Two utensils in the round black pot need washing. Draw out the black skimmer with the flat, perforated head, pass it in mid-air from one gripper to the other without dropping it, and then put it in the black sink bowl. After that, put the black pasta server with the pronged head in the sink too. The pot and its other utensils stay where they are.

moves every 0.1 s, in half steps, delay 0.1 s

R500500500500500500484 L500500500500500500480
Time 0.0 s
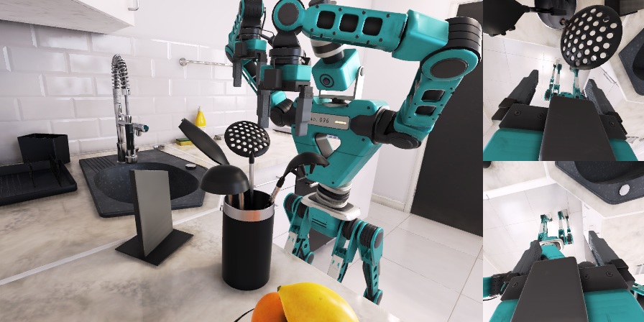C516 R506502467500600500434500575094e497468537 L522523392500600500434500575094e594481380

R496502499498498502500 L502504500496500501500
R491504496495496503468 L506508503491500502463
R481508490493492507500 L511516504482502507500
R468512484486486510467 L514526503471502513465
R458520476479482514500 L514536501461502521500
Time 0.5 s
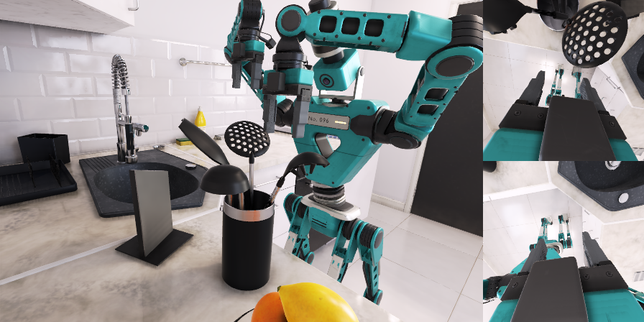C516 R503503465496600495430501572067e496469537 L524526393496599490435505576066e596480379

R449526470472478519481 L508542499452500528480
R446528464469476523500 L501542492447500535500
R446530462467476522500 L492538486448498539500e509476518
R450528460465476522500 L483532483452498542500
R450526460463478522500 L475524481451496546500
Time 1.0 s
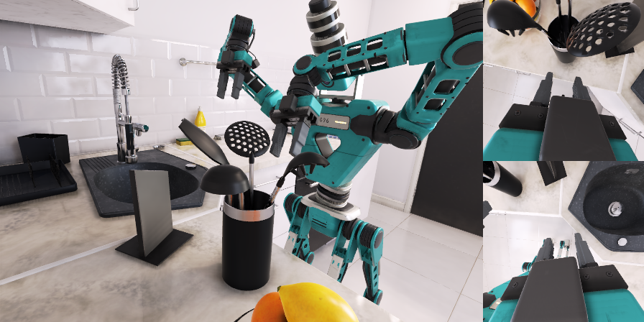C516 R491510457484594470418504557044e489479544 L525536391471582451431518570041e602475381

R452520465463480522500 L473516483454494549500
R451516467463482522500 L470510486457492547500
R456510474466486520500 L471504491463494544500
R463506481470488517500 L475502493471494537500
R474502485479492512500 L483500495478494529500
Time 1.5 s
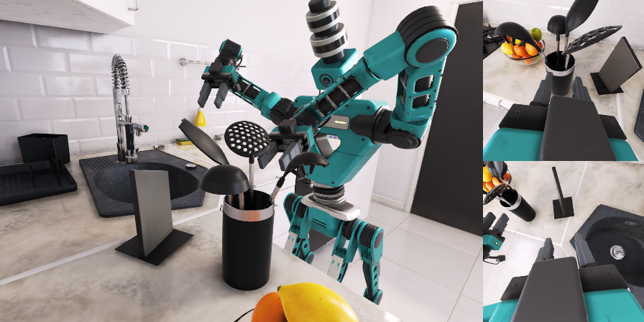C516 R476515447474572435408502538044e483493553 L517540387448533421420512558041e587475389

R483500491488496508500 L489498496485496517500
R491500496493498503500 L496498497492498509500
hold
hold
L498502498
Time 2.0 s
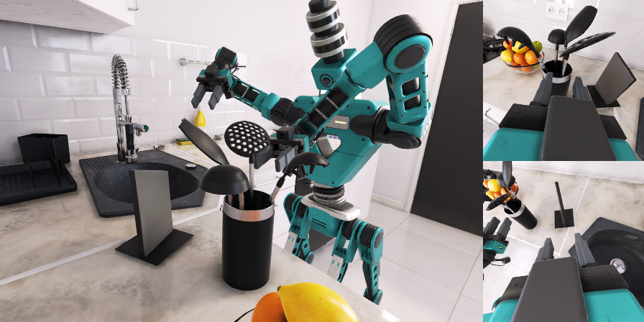C516 R473515446473564428406500535044e482499556 L515540386447519417417508555041e579478392

L492504488
L484506475
L473508456
L464512444500502500490
L465512447
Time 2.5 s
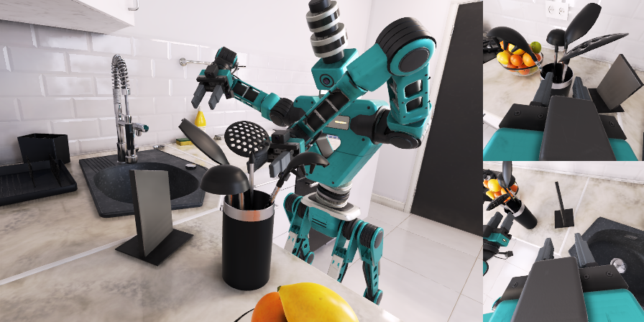C516 R473515446473564428406500535044e482498556 L511541381447519417417508555041e579479390

L472510456500500500460
L481506472500500500464
L489504484
L495502493
hold
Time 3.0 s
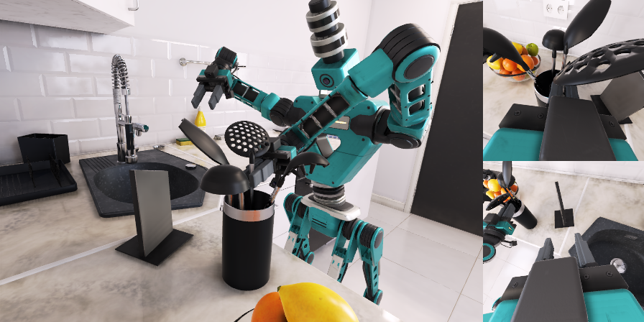C516 R473515446473564428406500535044e482498556 L504544370447519418417508556008e579482387

hold
L500496500
L498488500
L498470500
L498454500
L498434502
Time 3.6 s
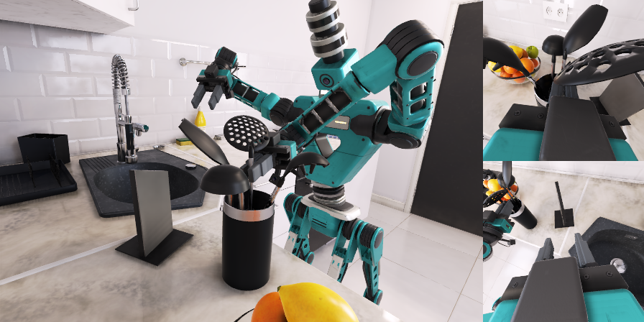C516 R473515446473564428406500535044e482498556 L504539370447519418417508556007e581481387

L497418504
L497404508
L498396510
L496394509e544460524
Re504494503 L494396509500502500500e540466524
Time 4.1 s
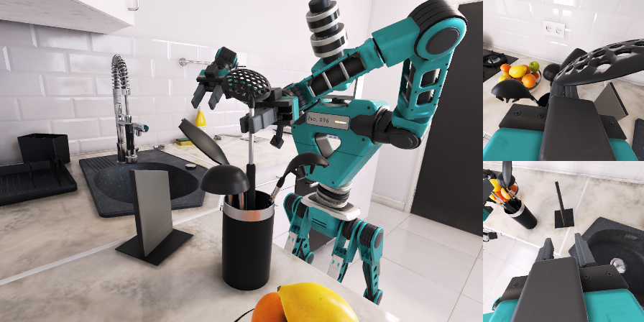C516 R473515446473564428406500535044e482498556 L503514372446519418417508556007e591471391

L484404511504510501500e536476513
L473420515508518501500
L454444526514526501500
L439466542522534500500
L428492562529538499500
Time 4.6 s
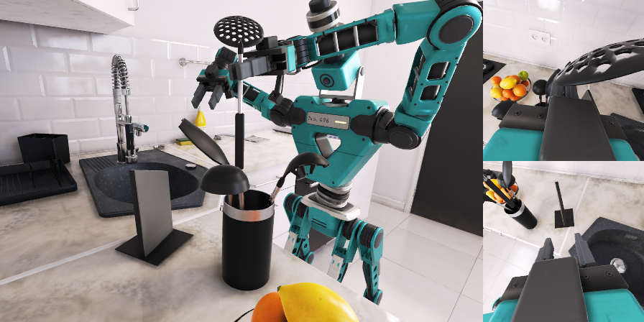C516 R473515446473564428406500535044e483498556 L495493377434526429427503568007e600465393

L420512579535540498500
L416528590537538497500
L417536596542536495500e439530499
L421542597546532494500
L426542592546530494500
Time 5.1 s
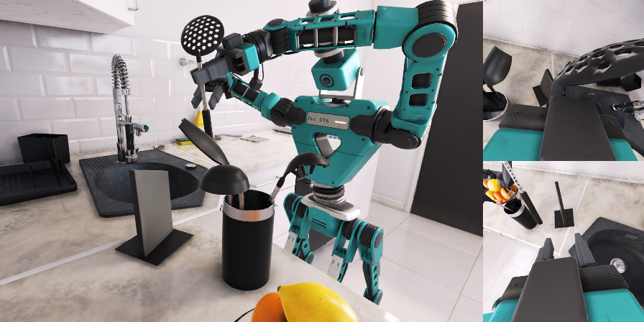C516 R473515446473564428406500535044e483498556 L473498400417547469454476586007e589472391

L435538577542524495500
L448532562535518496500
L466522542525514498500
L481514525516508499500
L492508511508504499500
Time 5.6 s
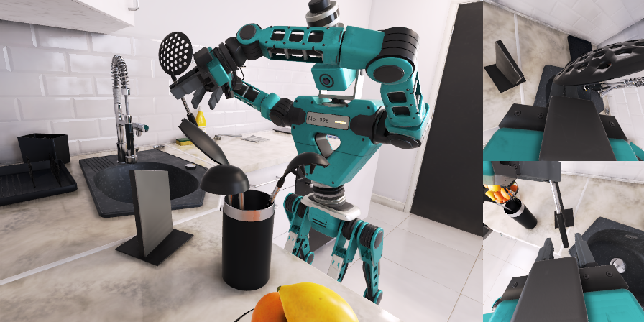C516 R473515446473564428406500535044e483498556 L459506417416555501468450581007e574484391

hold
hold
hold
R496508489 L500500500
R490520476
R485534461
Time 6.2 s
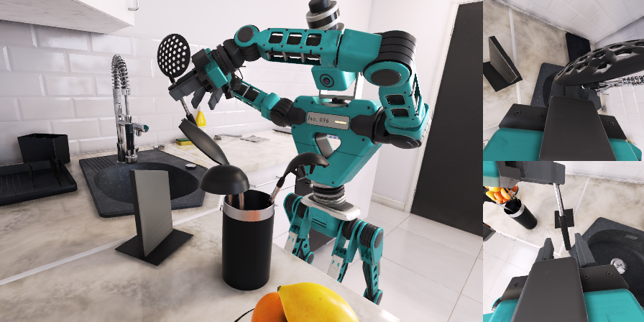C516 R473515445473564428406500535044e482497556 L458507418416555503469449580007e573485390

R480542452
R482542452500498502500
R485534461500500502460
R491524474500500500460
R495514485500500500460
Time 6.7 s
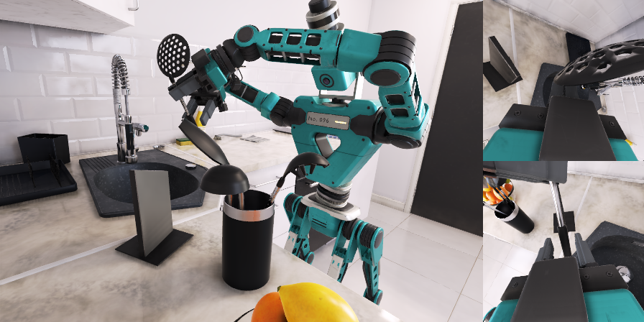C516 R468526433473564428406500535044e479496546 L458507418416555503469449580007e573485390

R497504493500500500465
hold
R502500500
hold
hold
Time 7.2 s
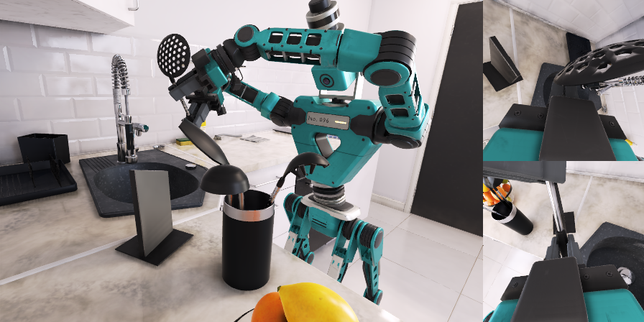C516 R467528431473565429406500535018e478496544 L459507418417555503469449580007e573485390

hold
L500500500502500500516
hold
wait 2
L500500500
hold
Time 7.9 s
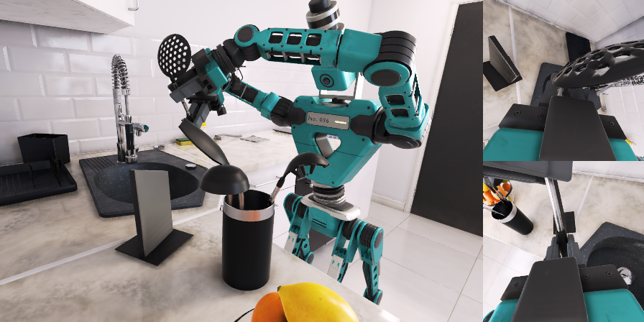C516 R468528431473565429406500535018e478496544 L459507418416555503469449580023e573485390

L504498501500500500512
L512492500
R498500502 L525484497498500500500
R495502505498502498500 L542474495
R485508514498508489500 L561464487496498501500
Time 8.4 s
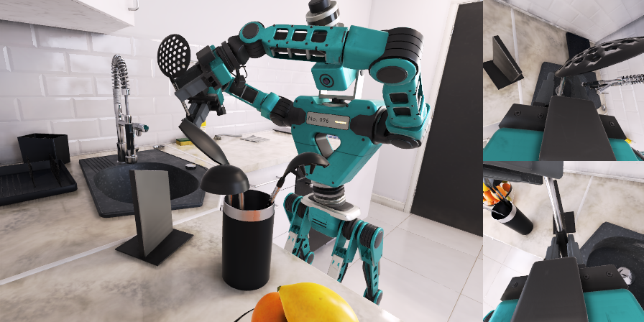C516 R467528431473565429406500535018e478496544 L461505418417555503469449580035e575484389

R475516528500514480500e502512521 L580462476490496500500e573464479
R460528541502522470500e503518527 L590464462486494499500
R446540551501530462500e501530529 L595472446482492501500
R437560555504536456500e500532524 L596484430480490500500
R435574555509542453500 L595492418480490500500
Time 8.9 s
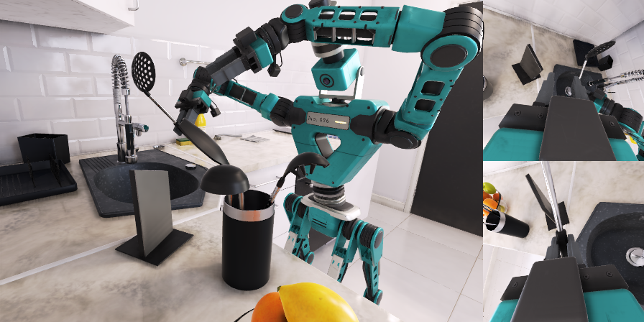C516 R457536441478572434419524553018e478501550 L486495407416553491465459584035e596476383

R438582551513546454500 L591498413480492500500
R442592550516548456500 L590502409482492499500e595524471
R449598547518548459500 L590504407484492499500e596532475
R455602547519550463500 L590504407484492501500e594544477
R463604546521550465500e484526477 L589506407484492501500e589552480
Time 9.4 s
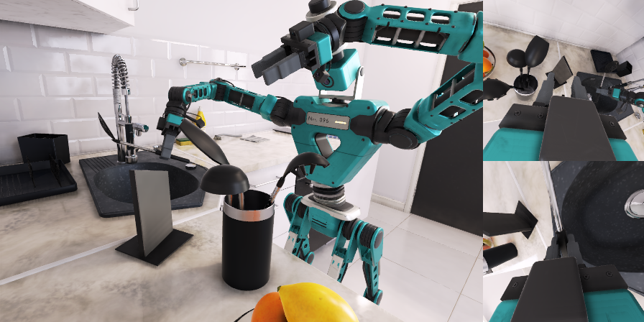C516 R442558454486586451460540582018e476507550 L509495386417550477459472587035e623482374

R469604545520552467500 L587506406484492499500e586556485
R479604549522554469500e486532477 L586508408484492499500e581560493
R486602552522556471500 L588506409486492499500e578564498
R496600556521556473500e490536486 L588504410486494499500
R506596558520556477500e493542495 L585504412484494501500
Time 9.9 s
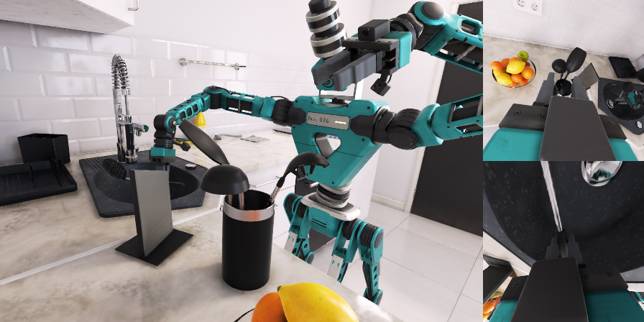C516 R434590469498597476524523594018e472515543 L536496358418545463453486587035e646498371

R511594559520554481500e495534495 L578504421486492501500
R512592555517548485500e497528495 L565502435490494500500
R510588547512538488500e496538497 L546502451492496499500
R505586538510528492500e499542494 L528502469494496499500
R501578527505516495500 L515500484
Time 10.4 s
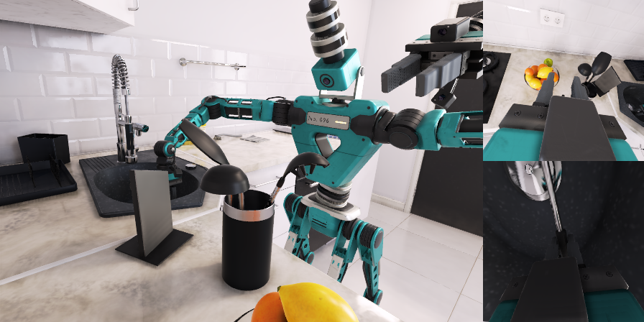C516 R437613483507599490563504578018e471525541 L552497341420540456450495586035e659513373

R499568514502506498500
R497554506 L502500498
R498540502
R498524500
R498514502
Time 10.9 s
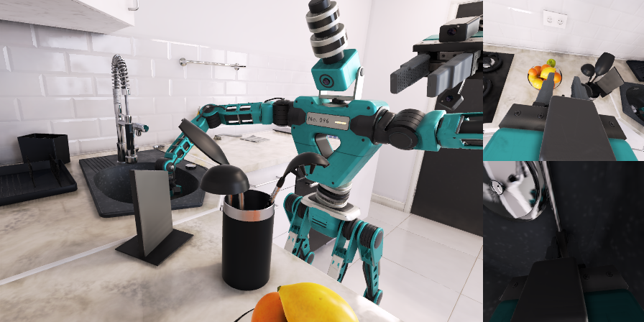C516 R437631487509599492569500573018e470534537 L555497339421540454449496586035e660514374

R500508500500500500526
hold
hold
hold
hold
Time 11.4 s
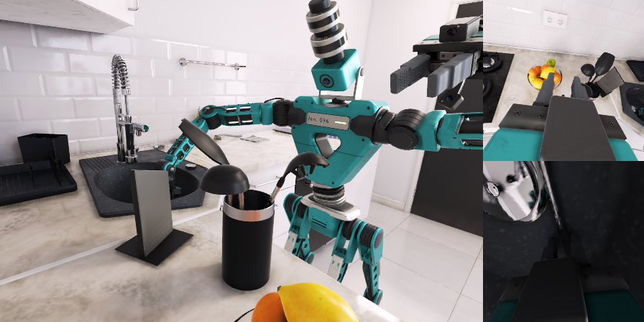C516 R437633487509599492569500573030e470535536 L555497339421540454448496586035e660514374

hold
hold
hold
hold
hold
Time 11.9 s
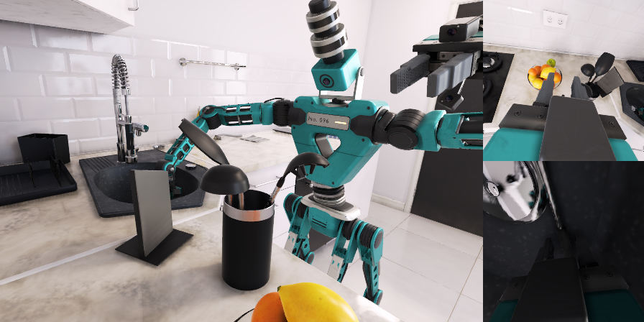C516 R437633487509599492569500573044e470535536 L555497339421540454448496586035e660514373

hold
hold
hold
hold
R500492500
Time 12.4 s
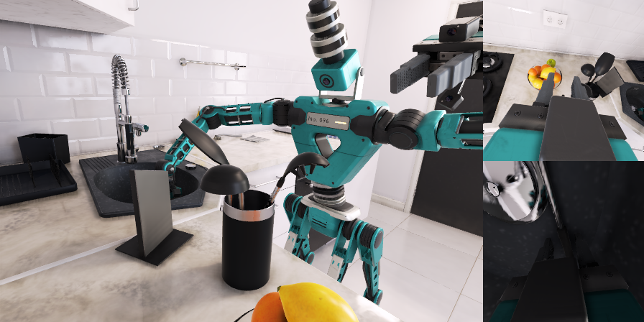C516 R437633487509599492569500573044e470535536 L555497339421540454448496586035e660514373

R500482500
R503464496
R506446491496500499500
R510424481492502497500 L500500500
R514410470491502492500
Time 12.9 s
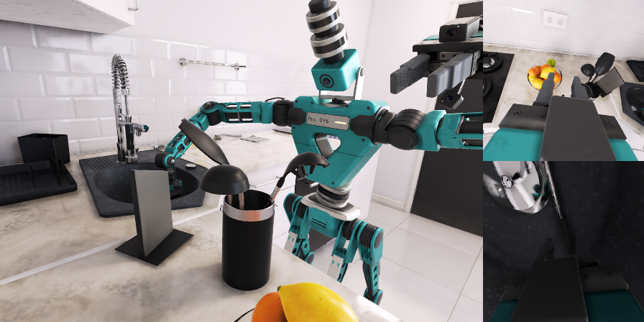C516 R437623485509599490569501572044e471531540 L555497339421540454448496586035e660514373

R520402457488502490500e503464515 Le502500500
R526400448486500489500e506464513
R531400441484502489500e503474507
R534404437484502489500e500476498
R537408432484502489500
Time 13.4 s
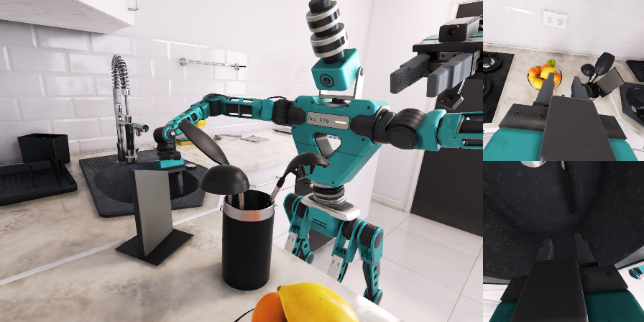C516 R443598473516596479570504571044e472522544 L555497339421540454448496586035e660514373

R542412426482502488500
R547418423482502488500
R549420422484502489500
R552424418484502489500
R552428416484502489500e495474462
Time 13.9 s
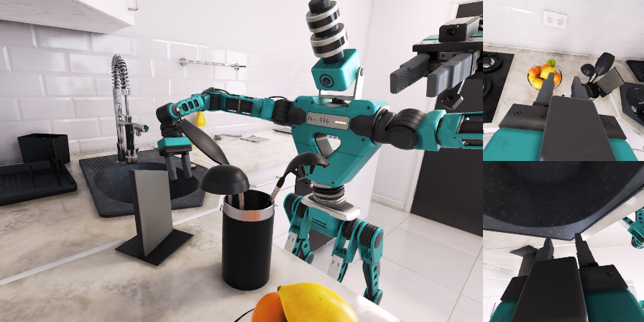C516 R457572451526589462572508568044e471517540 L555497339421540454448496586035e660514373

R554432414484502489500
R557436413483502491500
R559440411483502491500
R559442411481502490500
R560446409481502490500
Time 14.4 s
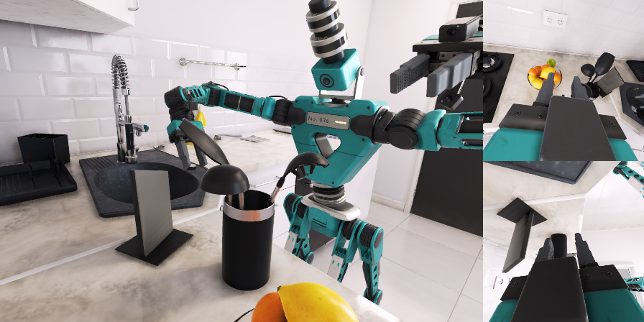C516 R472554427533579449575511566044e470511529 L554497339421540454448496586035e660514373

R562452408483502491500e503482442
R564456406483504491500
R564458406481504490500
R565462404479504490500
R565468404479504492500
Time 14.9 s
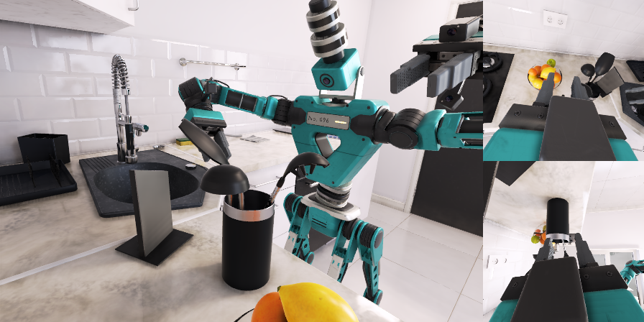C516 R490541401538566436577515561044e471508512 L555497339421540454448496586035e660514374

R567476405479504492500e517500432
R564482408477504490500e519506432
R553490422479502492500
R542496439483502493500
R528500458489502496500
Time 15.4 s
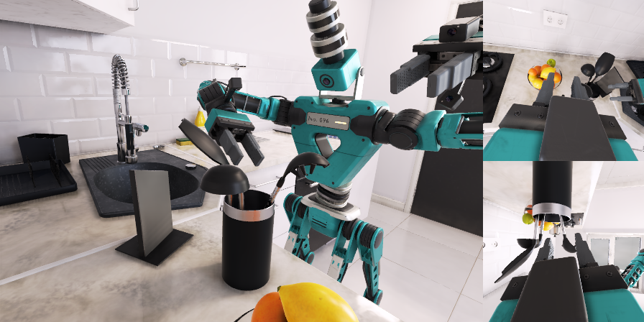C516 R507536377542550424580519556044e475509494 L555497339421540454448496586035e660514373

R515500474492502499500
R506500489
hold
R500500500
hold
R500500498
R504506489498500500500
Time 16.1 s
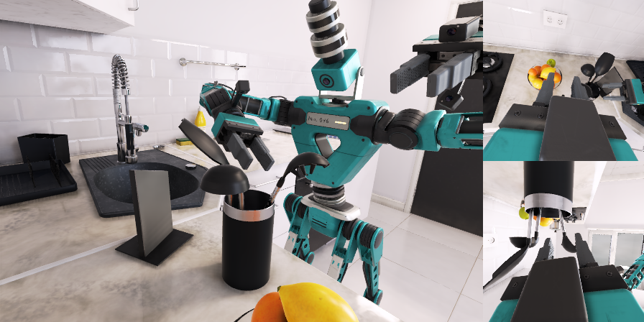C516 R510536372541546421581521555044e477511488 L555497339421540454448496586035e660514373

R513512476498500498500
R522522459
R528528448500500500489
R526528450
R522522459500500500460
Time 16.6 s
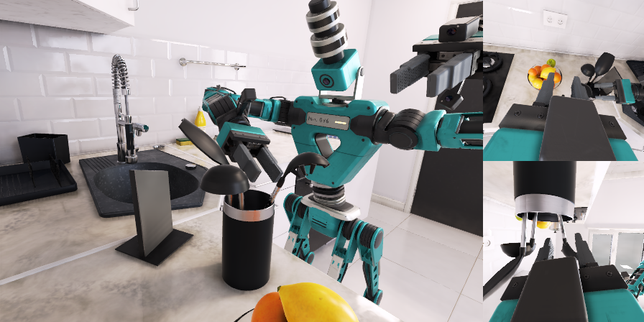C516 R515540364542545421581520555042e481515480 L555497339421540454448496586035e660514373

R515514472498500500467
R509510483
hold
hold
hold
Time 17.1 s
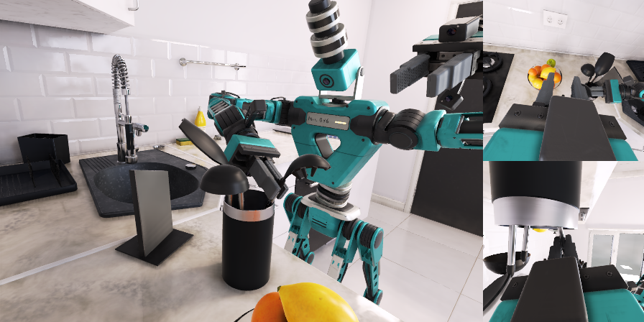C516 R518544357542544421581521555009e485518474 L554497339421540454448496586035e660514373

R500494498
R502484498
R504466501500500498500
R504446503497500495500
R499426508493500493500
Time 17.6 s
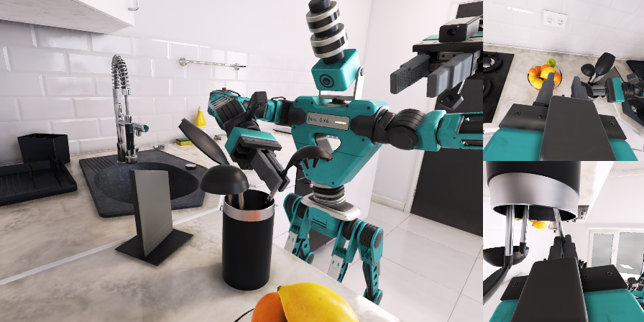C516 R519539357542544421581520555009e485516474 L555497339421540454448496586035e660514373

R496410511492498490500
R495402515490498488500
R495398517490498488500e494468519
R492396519488498486500
R490398519488498486500
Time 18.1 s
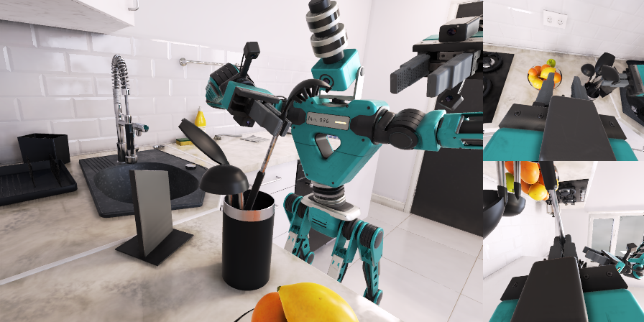C516 R518513361547532418583516554009e484509478 L554497339421540454448496586035e660514373

R491410517490500488500
R494420513490500490500
R498444510493498493500
R497466506497498495500
R500484502498500498500
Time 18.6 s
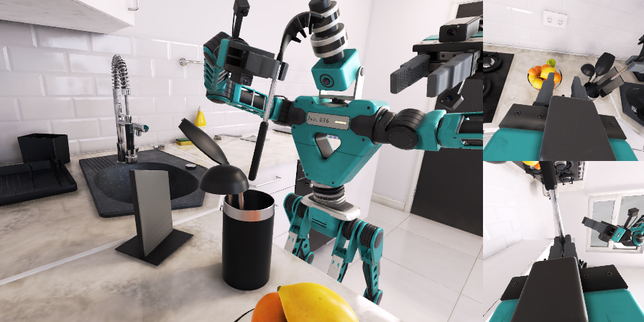C516 R516492365551521416583512554009e483504481 L555497339421540454448496586035e660514373

hold
hold
hold
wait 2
R494502509502500500500
R486506520506500503500
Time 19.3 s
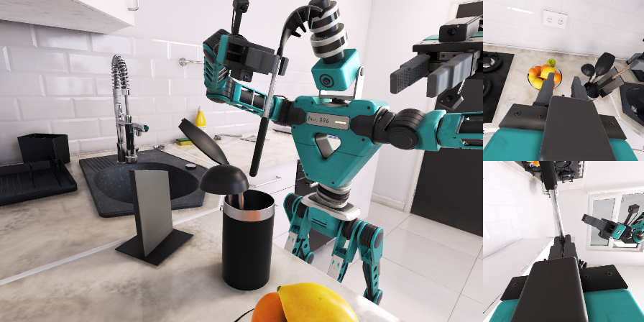C516 R516491365551520416584512554009e483504481 L555497339421540454448496586035e660514373

R473510538509498508500
R462514554514496511500
R450522572520496514500
R440532584521496516500
R433540589523494517500
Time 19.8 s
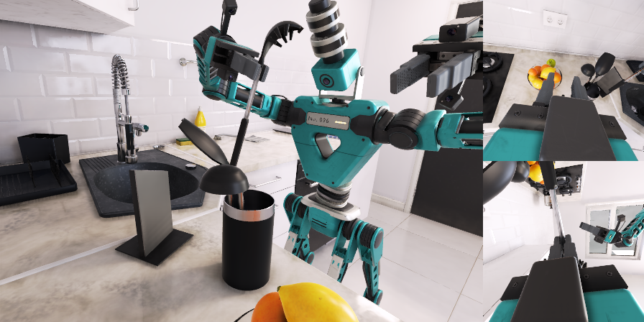C516 R507495377550533420582513556009e479501490 L555497339420540454449496586035e660514373

R429548587523494517500e481498560
R429556585521496516500e482502562
R432560583520496514500e483508558
R428564580520496514500
R429568576520498514500
